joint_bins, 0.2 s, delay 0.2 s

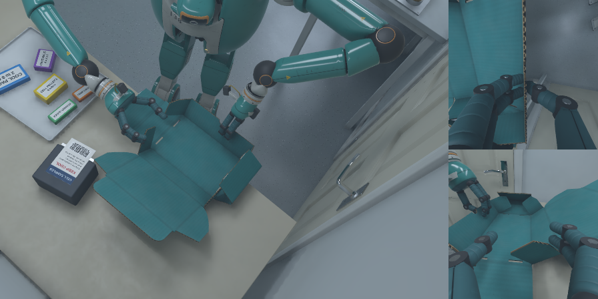R joints 69 53 -78 98 8 16 145, 496 31 942, 23 95 -19, 97 -22 9, 80, tips 0 -49 145, 12 48 147, -12 48 147. L joints 93 86 -102 137 54 -49 64, 400 235 897, 40 -17 -90, -83 34 -43, 0, tips 0 9 144, 12 -6 146, -12 -4 146. Torso joints 473. Base. Camera 992 248 1963, -45 0 -89, -34 93 17

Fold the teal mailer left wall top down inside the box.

131 126 124 122 126 138 129 162 128 128 128 128 128 128 128 128 128 128 128 128 128 128 128 128 0 128 128 128 128 128 128 128 128 128 128 128 128 128
